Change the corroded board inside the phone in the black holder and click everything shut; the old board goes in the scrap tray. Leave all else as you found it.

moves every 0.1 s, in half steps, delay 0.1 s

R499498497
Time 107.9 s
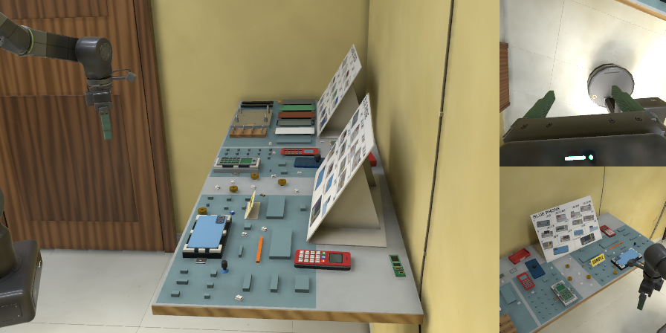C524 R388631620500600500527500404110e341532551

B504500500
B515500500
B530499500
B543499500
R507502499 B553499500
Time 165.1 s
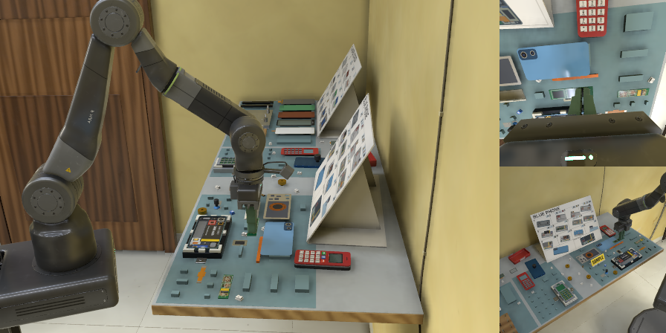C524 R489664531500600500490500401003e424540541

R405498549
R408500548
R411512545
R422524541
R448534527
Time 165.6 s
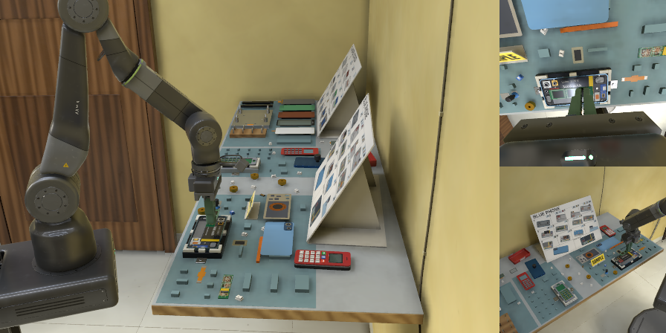C524 R464665544500600499490499401003e407533545

R476536513
R494524504
hold
hold
hold
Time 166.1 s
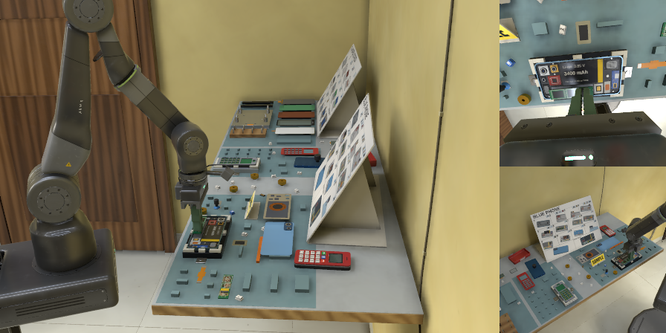C524 R457672548500600500490500401003e409534548

hold
hold
hold
R501500498
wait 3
R497504501502500486500
R499508502505500476500
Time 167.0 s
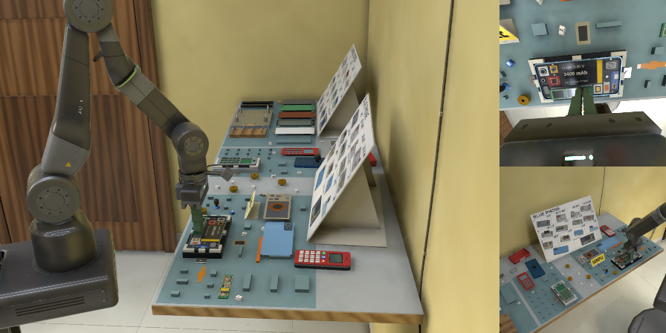C524 R457672548500600500490500401003e409534548

R499508502505500480500
R500508500
R499504497
hold
R499500497496500500500
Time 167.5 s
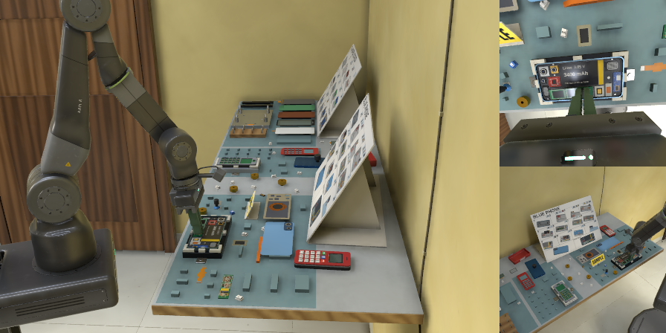C524 R457674548512599502490504401003e408534548

R498502499493500501500
hold
R496500498499500502500
R496502498500500513500
R498502499501500522513
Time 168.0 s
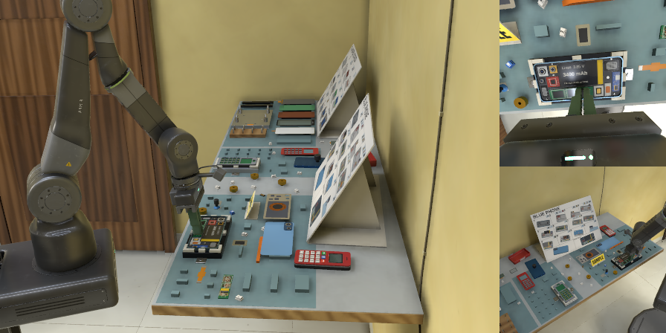C524 R457674548511599499490500401003e408534549

R498502499501500518500
hold
hold
hold
R500492500
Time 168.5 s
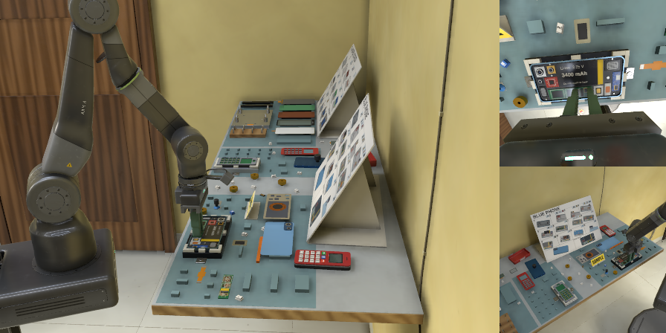C524 R457675547500600500490500401016e412535549

R500486500
R498488499
hold
hold
hold
R503486493500526500505
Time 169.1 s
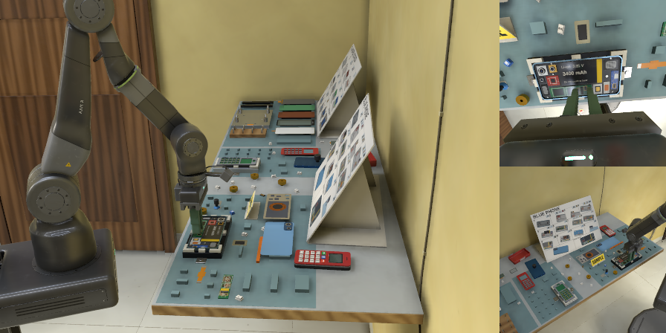C524 R457673547500600500490500401016e410534548

R506474481500550500500
R515476452500558500500
R526484424501560498500
R533492409500560500500
R532498405500560500500
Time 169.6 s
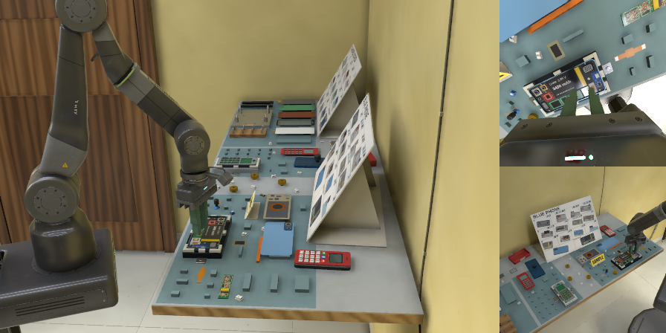C524 R461668538500600500451500413021e408533543

R533500403500558500500
R533500403498558499500
R535500404498560499500
R534500406498560499500
R531510409500558500500
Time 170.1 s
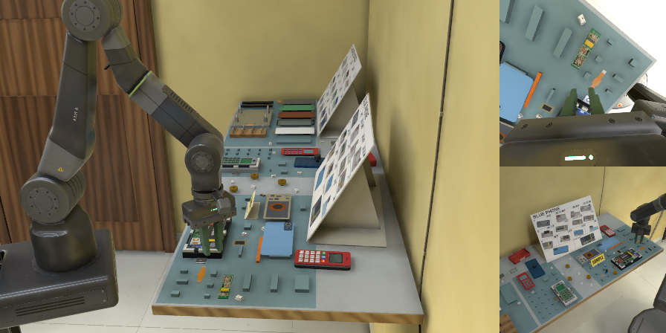C524 R470668512500600500412500452021e417536533

R528520418500558500500
R520528447498560499500
R509530476497554501500
R501518494498534499500
hold
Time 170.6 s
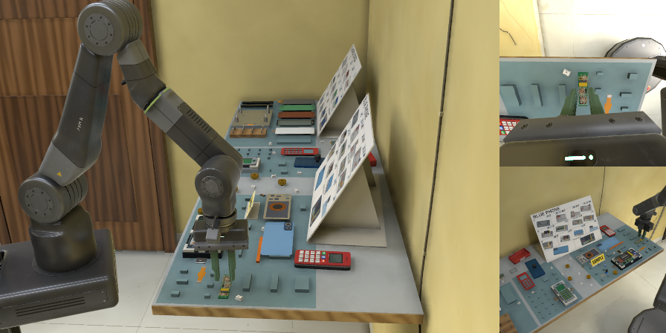C524 R477674494500600500400500505021e428542523

hold
hold
hold
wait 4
R497512503500496500500
R494526504500492500500
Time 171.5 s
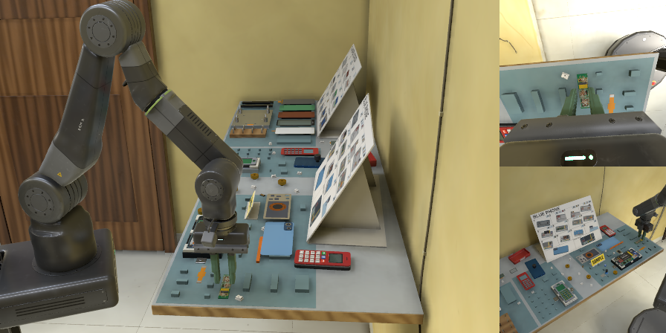C524 R477674494500600500401500510021e428542523

R497524503
R497512501500498500500
R498504499
R497502501
hold
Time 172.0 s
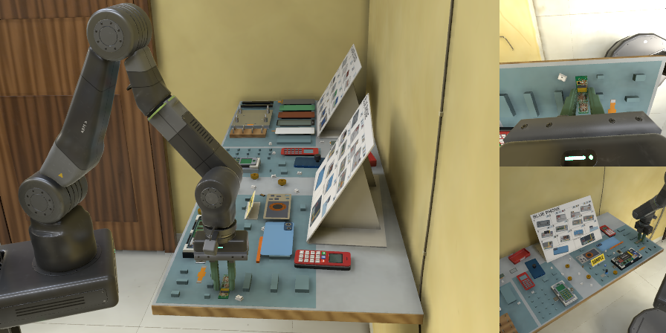C524 R476679495500600500400500506021e431544522

hold
R499498502500500500491
hold
hold
R498500499
hold
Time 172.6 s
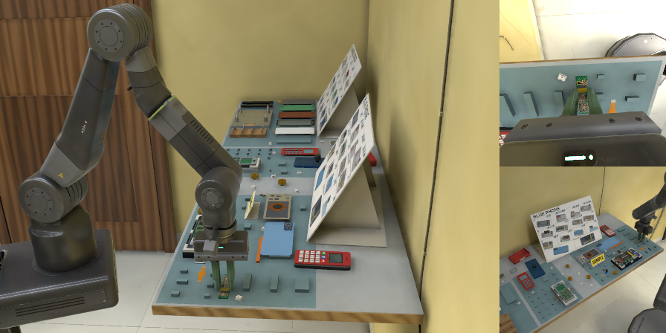C524 R476679495500600500400500506017e431544523

R497498501500500500493
R499498502500500500504
hold
hold
R497500501
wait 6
R497492501
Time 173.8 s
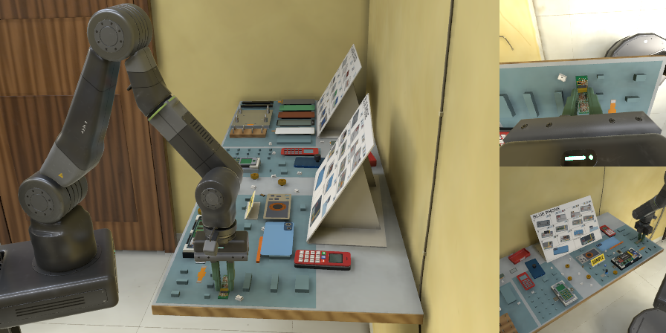C524 R476679495500600500400500506017e431544522

R497480501
R497462507
R494450519
R485454548500502500500
R473468578
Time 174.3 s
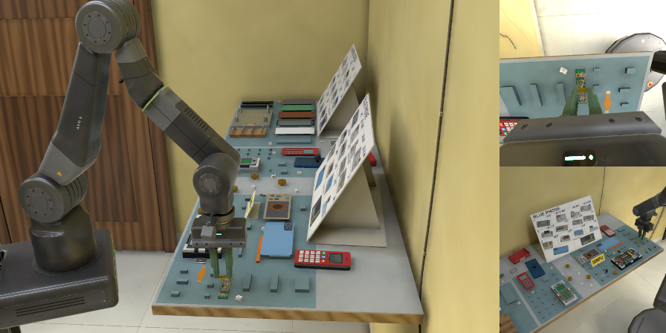C524 R475671498500600500400500507017e425541525

R468484595
R466494599500502500500
R466498599
R468500600
R468500600
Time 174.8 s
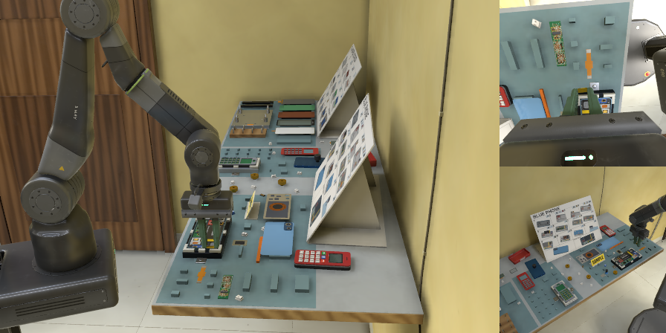C524 R467668523500600499400500508017e414535536

R466500599502502501500
R468502595
R472506590503502499500
R479516565
R487520538
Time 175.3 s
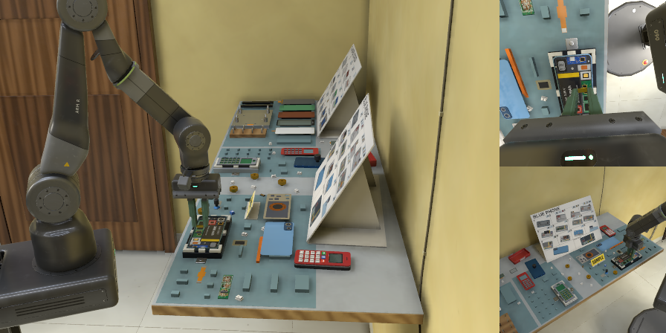C524 R458669548500600499400500510017e407533546

R495514515
hold
hold
hold
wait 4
R499508497500500509500
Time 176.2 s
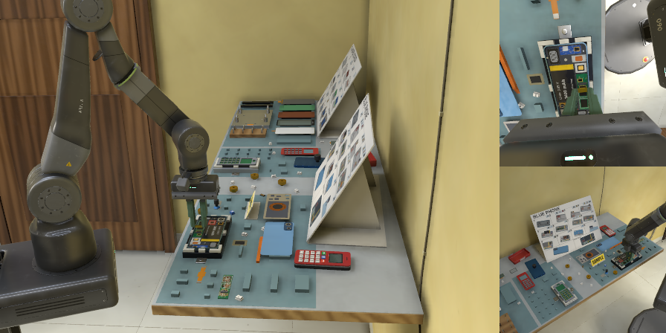C524 R458671551500600500400500510017e408534549

R498514499500500513500
R498512499501500512500
R498506499
R498504499
R498502499500500500510
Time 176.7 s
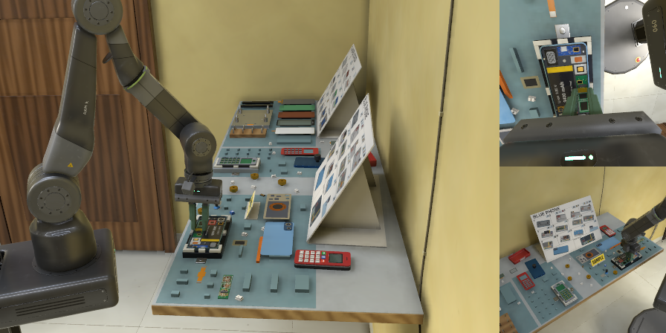C524 R457674551493600501401493510017e413536550

R498502499500500500504
R498500499
hold
hold
hold
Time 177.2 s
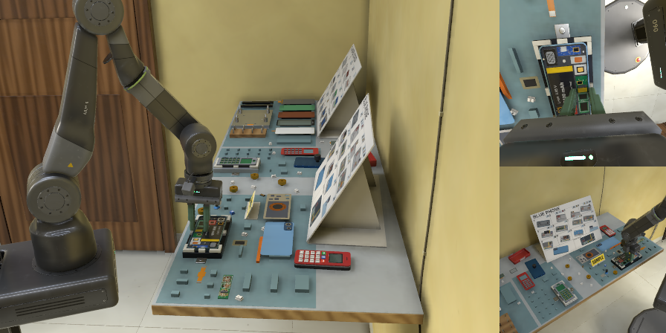C524 R457674551492600501401492510021e414536550

hold
R500498500
R502494501499500497500
R513494500500500491500
R523498497500500487500
R519506498498500490500
R507510499
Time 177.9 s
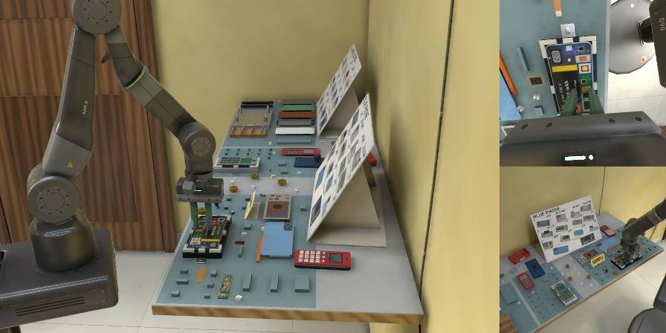C524 R460673551498600501401498510021e413536550

R500512500
R500514500
R500514500
hold
R500508500
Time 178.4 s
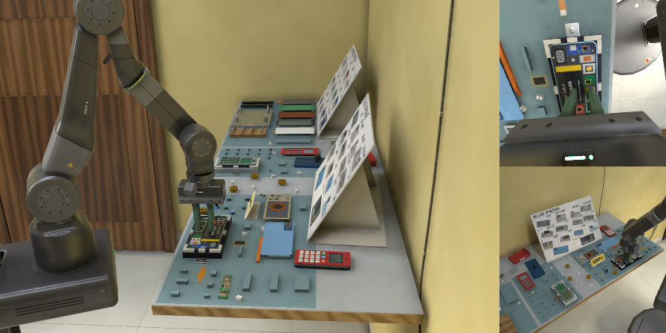C524 R461674551499600499400499510021e414536550

R500502500
hold
hold
R500502500
R500498500
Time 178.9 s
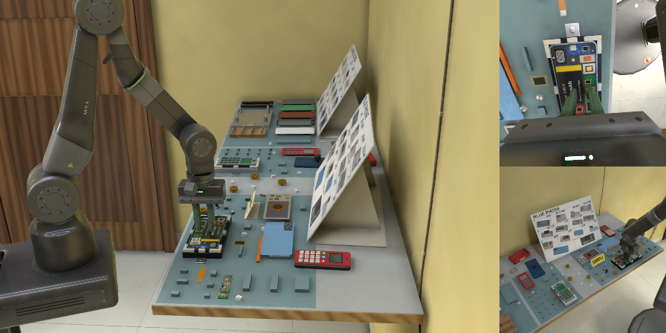C524 R461674551499600499400499510021e414536550

R500494500
R499482506501500498504
R501470522
R503468546
R508480574
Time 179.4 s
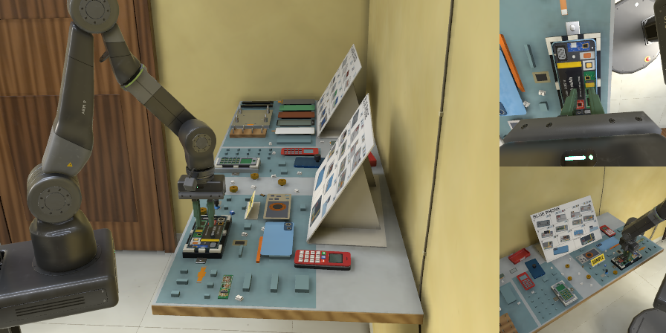C524 R462671553500600500400500510021e410535550

R510492593
R512498600
R512498600
R511500595
R509504581
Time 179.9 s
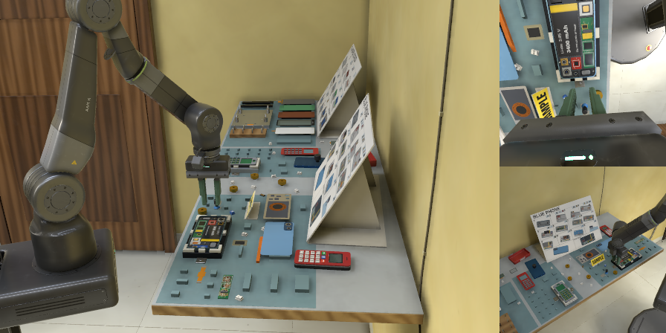C524 R464668577500600499400500510025e410536559

R506508558
R502506534
R500502513
hold
hold
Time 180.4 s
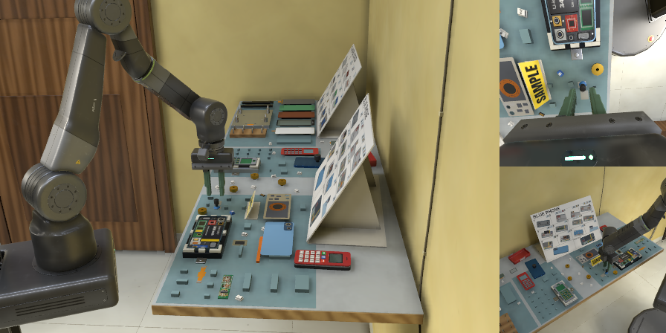C524 R466669591500600499400500510025e412539567

hold
hold
hold
R497498497
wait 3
R500514500
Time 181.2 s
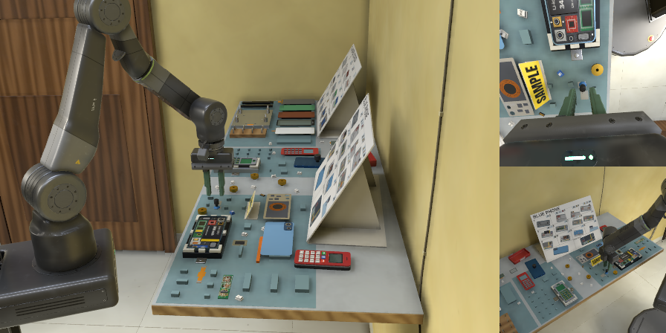C524 R465669590500600500400500510025e412539566

R498530499500502500500
R498534499
R498530499
R498520499
hold
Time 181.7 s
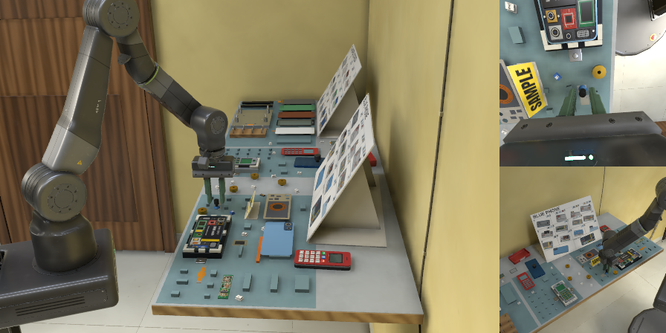C524 R465676590500600500401500511025e416542570

R498500499
R498500499500500500475
hold
hold
hold
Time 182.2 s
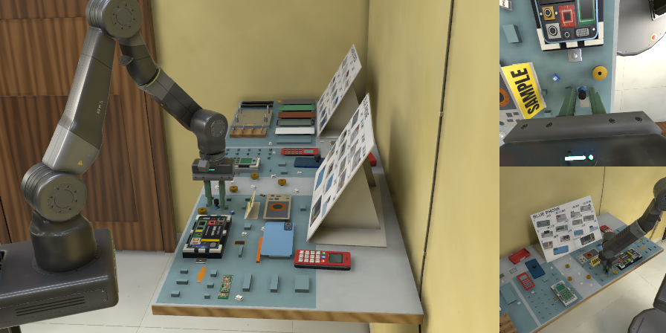C524 R465677591500600500401500511025e417542571

hold
hold
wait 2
R499502497
hold
R498490499
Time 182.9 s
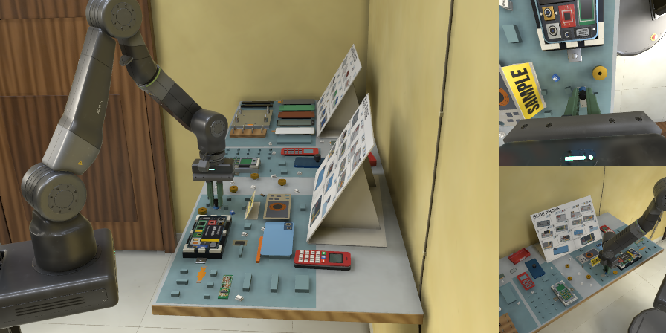C524 R465677591500600500401500511012e417542571

R499476497
R497458492
R494448480
R488452448
R481466417
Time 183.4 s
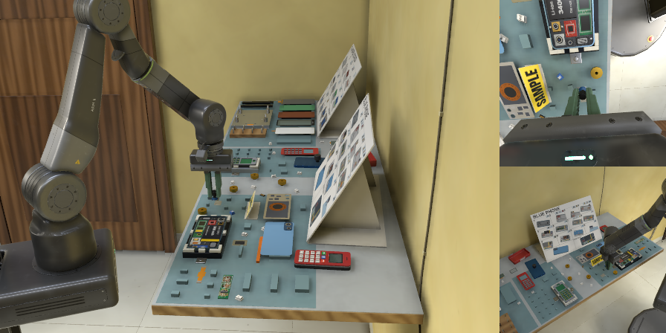C524 R465668587500600500401500511012e412539566

R475482401
R474496398
R476504399
R477506406
R482514433
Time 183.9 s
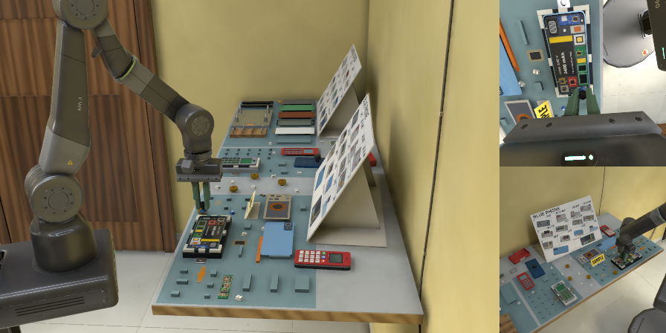C524 R459665561500600500401500511012e404533551

R490522460
R497516483
hold
hold
hold
hold
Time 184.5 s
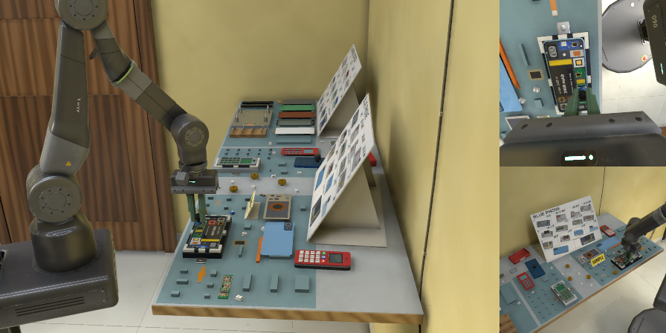C524 R457669553500600500401500511012e406533549

R499500502
R499502502
hold
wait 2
R500508500
R498516499
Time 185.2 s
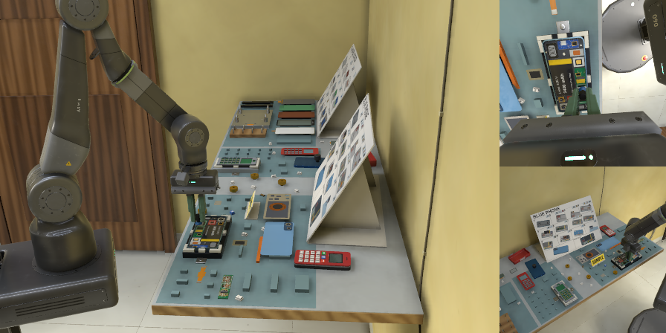C524 R457669554500600500401500511012e406533549

R498516499
R501510498501498503500
R499508497502498514500
R501508498503500528500
R501510498503500537500
